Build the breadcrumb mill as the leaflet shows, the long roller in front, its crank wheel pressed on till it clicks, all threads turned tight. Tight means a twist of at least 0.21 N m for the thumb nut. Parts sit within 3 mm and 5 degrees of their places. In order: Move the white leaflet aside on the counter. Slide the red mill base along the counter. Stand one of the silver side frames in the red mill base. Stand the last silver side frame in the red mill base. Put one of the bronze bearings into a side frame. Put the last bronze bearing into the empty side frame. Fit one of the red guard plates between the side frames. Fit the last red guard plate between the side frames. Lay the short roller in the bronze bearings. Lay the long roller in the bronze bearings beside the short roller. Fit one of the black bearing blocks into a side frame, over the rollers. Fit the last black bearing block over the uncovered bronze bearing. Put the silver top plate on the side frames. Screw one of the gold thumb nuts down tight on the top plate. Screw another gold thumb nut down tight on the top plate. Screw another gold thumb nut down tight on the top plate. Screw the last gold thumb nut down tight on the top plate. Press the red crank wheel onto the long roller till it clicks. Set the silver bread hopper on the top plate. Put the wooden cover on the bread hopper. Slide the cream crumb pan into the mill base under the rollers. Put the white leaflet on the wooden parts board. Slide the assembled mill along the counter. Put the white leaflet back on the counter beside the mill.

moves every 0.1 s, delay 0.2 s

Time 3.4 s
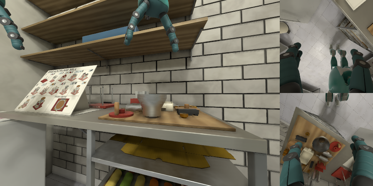C498 R510460315500600500406500466126t500425646i512574647m488574647e581421303 L406466302500600500594500534126t500575645i512426647m488426647e385425232 E480499

hold
R500496499e499503505 L500496500e498502501
R500489498501500500500e497506511 L501488499501500500500e495504504
R500480498e496504513 L501479498e494500504
R500473498501500501500e494498510 L500472498501500501500e497494504
R500471498e494493506 L500470498501500501500e500489504
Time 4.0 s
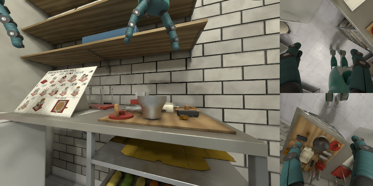C498 R511459313499600502406500466126t500425646i512574647m488574647e580428306 L407464300500600501594500533126t500575645i512426647m488426647e384431232 E480499

R501474498e494490503 L501473498e502487503
R501476499e495487499 L500475499e505483500
R500480500501500500500e496487497 L500480500500500500500e506483499
R499482500e494490496 L500482500e507486500
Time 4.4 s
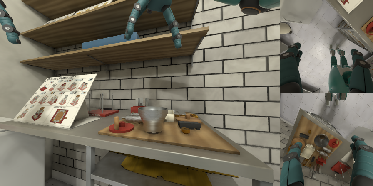C498 R512459311499600502406500466126t500425646i512574647m488574647e578434306 L407464299499600502594500533126t500575645i512426647m488426647e385435232 E480499

R499485501499500499500e494492495 L500485501e509489501
R499493503498500499500e496490491 L499494503499500500500e511491501
R498503505498500499500 L498505505497500499500e508501505
R499506505 L499509504e502507506
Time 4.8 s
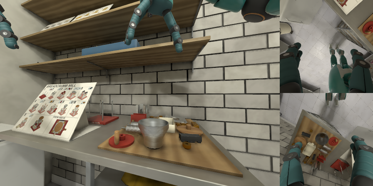C498 R512466311499600501406500466126t500425646i512574647m488574647e577444302 L407471298500600502594500533126t500575645i512426647m488426647e389444231 E480499

R499505503
hold
hold
hold
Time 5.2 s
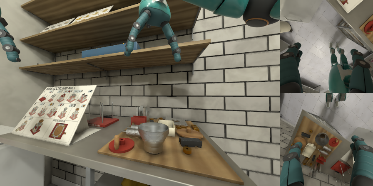C498 R511468312500600500406500466126t500425646i512574647m488574647e576444302 L407473299500600500594500534126t500575645i512426647m488426647e390445233 E480499

R500500500
R498502503501501501500
R497504506502502503500
R496505509503504505500e508500498
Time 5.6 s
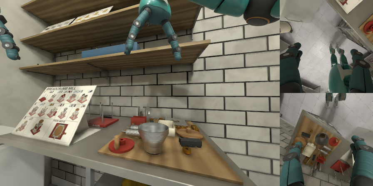C498 R511468312500600501406500467126t500425646i512574647m488574647e576444302 L407473299500600500594500534126t500575645i512426647m488426647e390445233 E480499

R495507512504505506500e510499497 L500498499
R494509516505505508500e511500497
R493512520506506509500e513502497
R493512523507507510500e515501496
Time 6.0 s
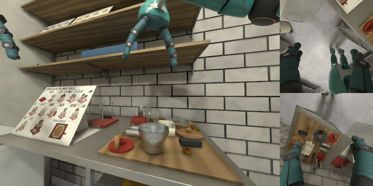C498 R508473319489599508404492474126t500425646i512574647m488574647e580445301 L407474299500600500594500534126t500575645i512426647m488426647e390445233 E480499

R494513526508507511500e517502496
R494513529509507513500e519503495
R495512531510507514500e520503494
R498510532512506514500e522502492
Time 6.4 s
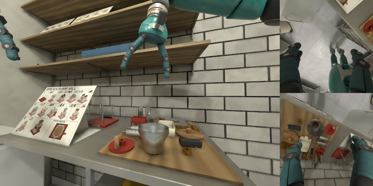C498 R505478331475594521404478482126t500425646i512574647m488574647e586446300 L407473299500600500594500534126t500575645i512426647m488426647e390445233 E480499

R500512532512505514500e523504492
R501510532512504515500e524503490
R504509530512503516500e524504489
R506508527513502516500e525505488
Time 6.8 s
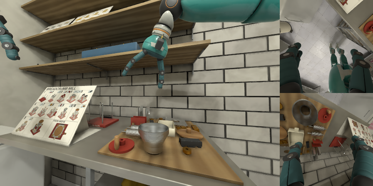C498 R504482344460584537408464484126t500425646i512574647m488574647e596447296 L407473299500600500594500534126t500575645i512426647m488426647e390445233 E480499

R508507523513500515500e525505487
R509506518512499515500e525506486
R510504512511497516500e524504484 L500499500
R511504506510495515500e524504483
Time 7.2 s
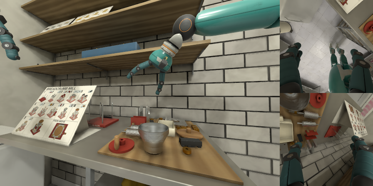C498 R507485355442562553420446475126t500425646i512574647m488574647e606449291 L407473299500600500594500534126t500575645i512426647m488426647e390445232 E480499

R513505500510494515500e523506483
R522507499511494513500e526507479
R535509499512495510500e528507474
R544511497513496507500
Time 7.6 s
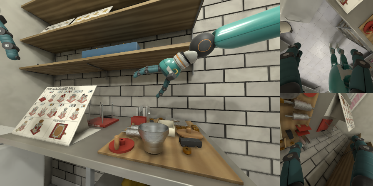C498 R515487356427541555434437460126t500425646i512574647m488574647e616451283 L407473299500600500594500534126t500575645i512426647m488426647e390445233 E480499

R545510492514496507500
R542510487513496506500
R539507484512497506500
R535505481512497506500
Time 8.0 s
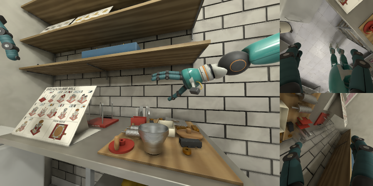C498 R531491353422525557441440446126t500425646i512574647m488574647e628455270 L407474299500600500594500534126t500575645i512426647m488426647e390445232 E480499

R533504480511498506500
R529502479510498505500
R525501480509499504500e510503476
R521500482507499504500
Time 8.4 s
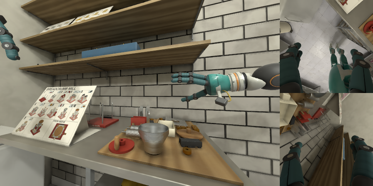C498 R547493343418508557448446433126t500425646i512574647m488574647e634456257 L407474299500600500594500534126t500575645i512426647m488426647e390445232 E480499

R517499484506499504500
R514501486505499503500
R510500490504499502500
R506499494503500501500
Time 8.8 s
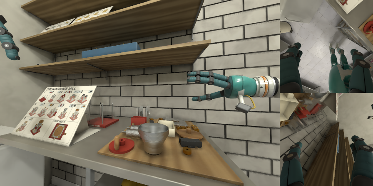C498 R554492336418499557451450428126t500425646i512574647m488574647e637457249 L407474299500600500594500534126t500575645i512426647m488426647e390445232 E480499

R503499497501500501500
hold
hold
hold
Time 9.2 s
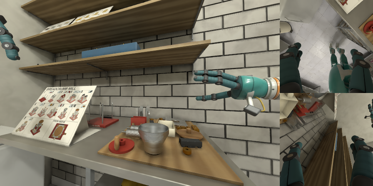C498 R555492335417497556452451427126t500425646i512574647m488574647e638457248 L407474299500600500594500534126t500575645i512426647m488426647e390445232 E480499

B501501500
B504504500
B509508499
B514512499
B518517499
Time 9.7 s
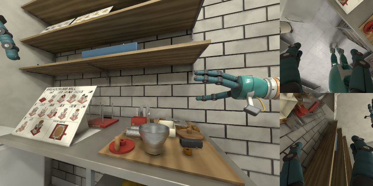C498 R555492335417497556452451427126t500425646i512574647m488574647e638457248 L407473299500600500594500534126t500575645i512426647m488426647e391445232 E480499

B523521498
B527524498
B530527498
B533530498
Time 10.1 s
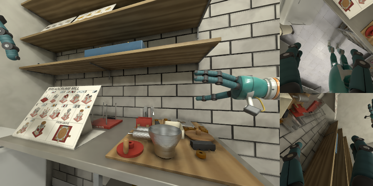C498 R555492335417497556452451427126t500425646i512574647m488574647e639457247 L407473299500600500594500534126t500575645i512426647m488426647e392445232 E480499

B536533497
B538535497
B540536497
B541537497
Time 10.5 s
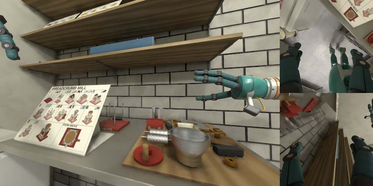C498 R555492335417497556452450427126t500425646i512574647m488574647e638457248 L407473299500600500594500534126t500575645i512426647m488426647e390445232 E480499

B542538497
B542539497
B543539497
B542538497
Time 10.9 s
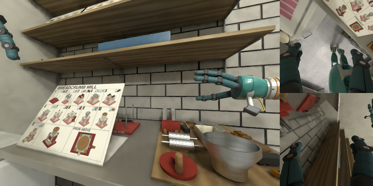C498 R555492335417497556452450427126t500425646i512574647m488574647e638457248 L407473299500600500594500534126t500575645i512426647m488426647e390445232 E480499

B540536497
B537534497
B535532497
B533529497
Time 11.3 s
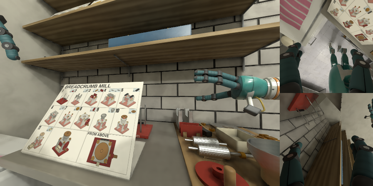C498 R555492335418497556452450427126t500425646i512574647m488574647e638457248 L407474299500600500594500534126t500575645i512426647m488426647e390445232 E480499

B530526498
B526523498
B521520499
B517516499
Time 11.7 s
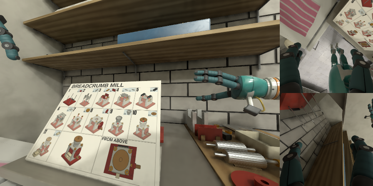C498 R555492335418497556452450428126t500425646i512574647m488574647e638457247 L407474299500600500594500534126t500575645i512426647m488426647e390445232 E480499

B513512499
B508508499
hold
hold
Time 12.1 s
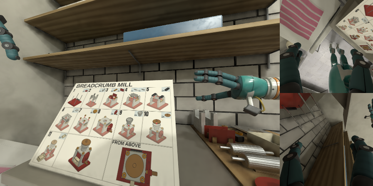C498 R555492335418497556452450427126t500425646i512574647m488574647e638457248 L407474299500600500594500534126t500575645i512426647m488426647e390445232 E480499

hold
hold
hold
hold
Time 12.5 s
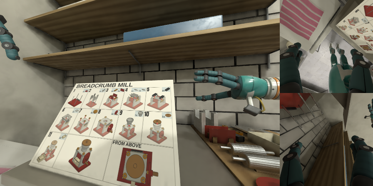C498 R555492335418497556452450427126t500425646i512574647m488574647e637457248 L407473299500600500594500534126t500575645i512426647m488426647e390445233 E480499

hold
hold
hold
hold
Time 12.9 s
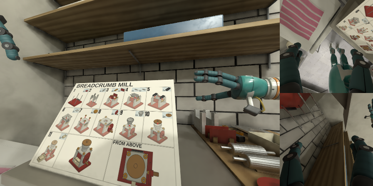C498 R555492335417497556452450427126t500425646i512574647m488574647e638457248 L407474299500600500594500534126t500575645i512426647m488426647e390445232 E480499

R494500495500499500500t500503500i500497500m500497500 L508503500t500497500i500503500m500503500e500498497
R488499489500497500500t500512500i500488500m500488500 L519505499501501500500t500488500i500512500m500512500e501493496
R484499485500491500500 L528508498503504499500t500488500i500512500m500512500e500490493
R481500483500485500500t500510499i500489499m500489499 L534511497505506498500t500490500i500511500m500511500e498493492
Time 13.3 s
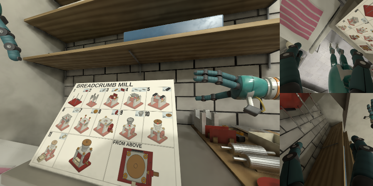C498 R552492333416497555454450427123t500429646i512569647m488569647e638457248 L411475299500600500594500533123t500571646i512430647m488430647e390444232 E480499

R481501484500482500500t500507499i500490499m500490499 L539514497507508497500t500493500i500511500m500511500e496500493
R484501486500483501500t500506500i500489500m500489500 L543515496509510496500t500494500i500511500m500511500
R487500489500487500500t500506500i500488500m500488500 L545516496510512496500t500494500i500511500m500511500
R490501491500491500500t500506500i500487500m500487500 L546518496510513497500t500494500i500511500m500511500
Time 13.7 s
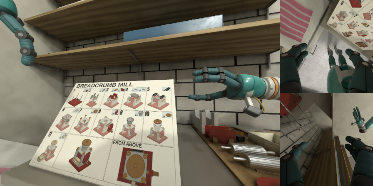C498 R544492326406496534472450418097t500441645i512555646m488555646e636457253 L427480298504599510597493521097t500559646i512445647m488445647e389443229 E480499

R494500495t500508500i500488500m500488500 L546516496512513497500t500493500i500511500m500511500
R498500499500499500500t500508500i500488500m500488500 L546516496513513497500t500492500i500511500m500511500
R500500500t500509500i500488500m500488500 L546516496513513498500t500491500i500512500m500512500
Rt500509500i500488500m500488500 L546516496513513498500t500491500i500512500m500512500
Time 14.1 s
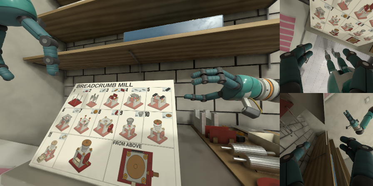C498 R541492323404497527479450416074t500449646i512541647m488541647e635457256 L447488296511596526599488501076t500551646i512458647m488458647e388446229 E480499

Rt500509500i500489500m500489500 L546517497514513499500t500491500i500512500m500512500
Rt500509500i500495500m500495500 L545517497514513500500t500492500i500505500m500505500
Rt500512500i500496500m500496500 L545516496513513500500t500489500i500506500m500506500
Rt500512500 L545516496513512500500t500488500i500504500m500504500
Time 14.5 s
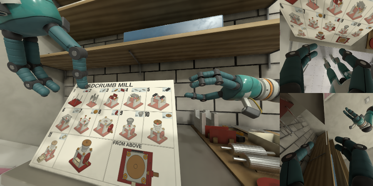C498 R542492323404497527479450416051t500460646i512528647m488528647e635457256 L467495295519589541597489479053t500541646i512471647m488471647e390449235 E480499

Rt500503500i500497500m500497500 L545516496512510501500i500501500m500501500
Rt500512497i500489497m500489497 L543516497511508501500t500492498i500509498m500509498
Rt500503500i500499500m500499500 L538514497509507501500t500496500i500501500m500501500
Rt500512497i500493498m500493498 L531511497507505501500t500492498i500506499m500506499
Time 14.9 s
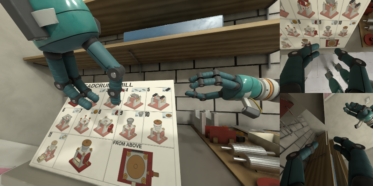C498 R542492323404497527478450416037t500470645i512524646m488524646e635457256 L486501293525581553593496463038t500529646i512474647m488474647e399452246 E480499

Rt500499501i500505501m500505501 L522508498505503500500t500499500i500498500m500498500
Ri500504501m500504501 L515506499503502500500i500498500m500498500
L507504499
L502501500
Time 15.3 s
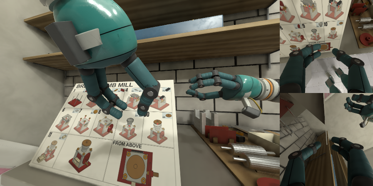C498 R542492323404497527478450416031t500475645i512523646m488523646e635457256 L497505292527577558591499458031t500525645i512477646m488477646e406454253 E480499

hold
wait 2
R490500503
R479500506
R470500508
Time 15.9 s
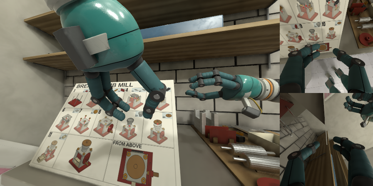C498 R540492324404497527478450416035t500473645i512526646m488526646e635457257 L497505292527577558591500458034t500526645i512475646m488475646e407454253 E480499

R467500509
R466500509
R466500508500501500500
R467500509
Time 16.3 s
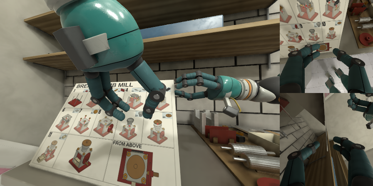C498 R528492327404496526479450416035t500473645i512526646m488526646e630458268 L497505292527577558591500458034t500526645i512475646m488475646e407454253 E480499

R468500508
R474500507
R480501505
R485500504
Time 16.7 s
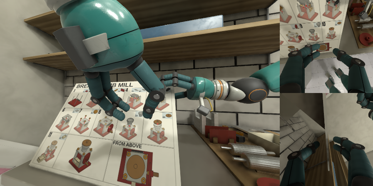C498 R514492331404496527479450416035t500473645i512526646m488526646e623459278 L497505292527577558591500458034t500526645i512475646m488475646e407454253 E480499

R487500504e490498511
R488500504 Le500497499
R488500503
hold
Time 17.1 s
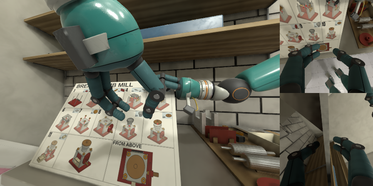C498 R508492332404496527479450416035t500473645i512526646m488526646e619459283 L497505292527577558591499458034t500526645i512475646m488475646e407453253 E480499

R498501500
hold
hold
Rt500504500i500495500m500495500
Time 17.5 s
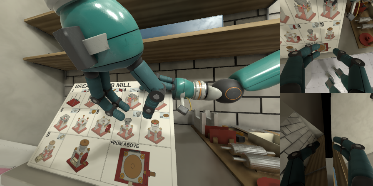C498 R505492333404496527478450416035t500473645i512526646m488526646e618459284 L497505292527577558591500458034t500526645i512475646m488475646e407453253 E480499

hold
Rt500504500i500495500m500495500
Rt500504500i500495500m500495500
Rt500504500i500495500m500495500
Rt500504500i500495500m500495500
Rt500504500i500495500m500495500
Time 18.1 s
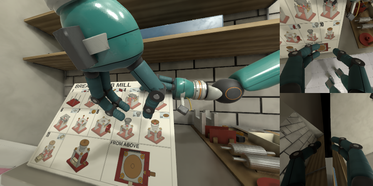C498 R505492333404496527478450416024t500479645i512519647m488519647e618459284 L497505292527577558591500458034t500526645i512475646m488475646e407453253 E480499

Rt500504500i500495500m500495500
Rt500504500i500495500m500495500
Rt500504500i500495500m500495500
Rt500504500i500495500m500495500
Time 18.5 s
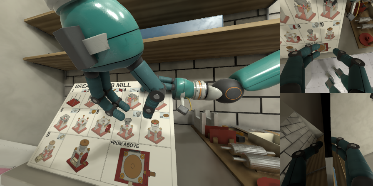C498 R505492333404496527478450416012t500484645i512513647m488513647e618459284 L497505292527577558591500458034t500526645i512475646m488475646e407453253 E480499

Rt500504500i500495500m500495500
Rt500504501i500499500m500500499
Rt500504501i500501500m500501500
Rt500505500
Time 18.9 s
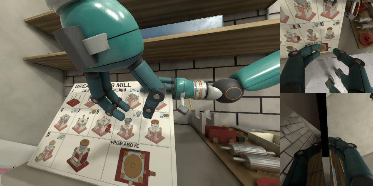C498 R505492333404496527479450416004t500488645i512509647m488509647e618459284 L497505292527577558591500458034t500526645i512475646m488475646e407453253 E480499

Rt500501499i500498499m500499500
Rt500509495i500490496m500492497e501504500
Rt500520488i500481492m500482492e505510498
R500500500t500529480i500475486m500475486e506514498
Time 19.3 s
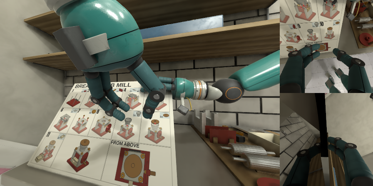C498 R505492333404496527478450416001t500492645i512510647m488510647e618460284 L497505292527577558591499458034t500526645i512475646m488475646e407453253 E480499

Ri500476487m500477487e507514497
Ri500476487e505514498
R500500500e506513497
Rt500527482e506514497
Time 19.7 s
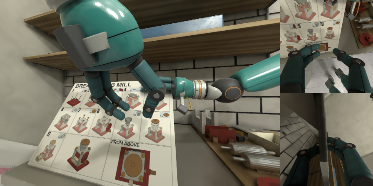C498 R505492333404497527478450416000t500494644i512507646m488508646e621465283 L497505292527577558591499458034t500526645i512475646m488475646e407453253 E480499

Re506515497
Re504514498
Re505514497
Re504515497
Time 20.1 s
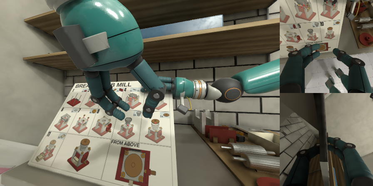C498 R505492333404497527478450416000t500494644i512507646m488507646e623471282 L497505292527577558591499458034t500526645i512475646m488475646e407453253 E480499

Re504516497
Re503516498
R500500500e502515498
Re501515498
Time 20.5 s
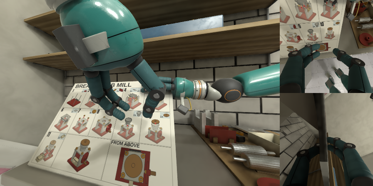C498 R505492333404497527478450416000t500494644i512507646m488507646e624478281 L497505292527577558591499458034t500526645i512475646m488475646e407453253 E480499

Re501515498
R500501499e501514498
Re501513498
Re500512498
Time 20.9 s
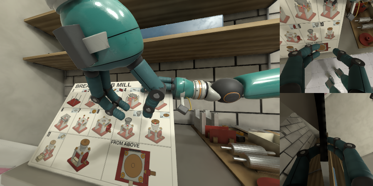C498 R505492333404497527478450416000t500494644i512507646m488507646e625484280 L497505292527577558591499458034t500526645i512475646m488475646e407453253 E480499

Re500512499
Re499511499
R499501500e499511499
Re499510499
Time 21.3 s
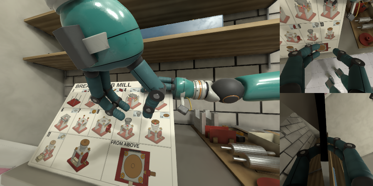C498 R505492333404496527478451416000t500494644i512507646m488507646e626488279 L497505292527577558591499458034t500526645i512475646m488475646e407453253 E480499

R499501500500499500500e500510499
Re500509499
R500501500e500508499
Re499509499
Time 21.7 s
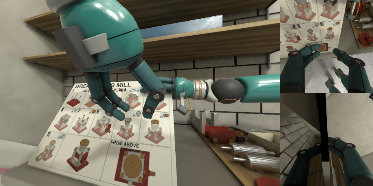C498 R505492333404496527478451416000t500494644i512507646m488507646e625492279 L497505292527577558591499458034t500526645i512475646m488475646e407453253 E480499

Re500509498
R500502500500500499500e499508498
R499501500499499502500e497515499
R499498500499497507500
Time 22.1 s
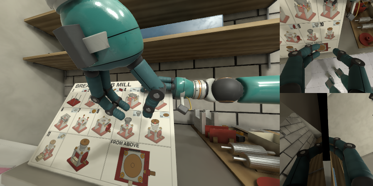C498 R505492333404496527478451416000t500494644i512507646m488508646e625496278 L497505292527577558591500458034t500526645i512475646m488475646e407453253 E480499

R498495500498495512500
R498491500498494516500
R499486500498495516500
R500478500499496512500t500526483i500477487m500475486
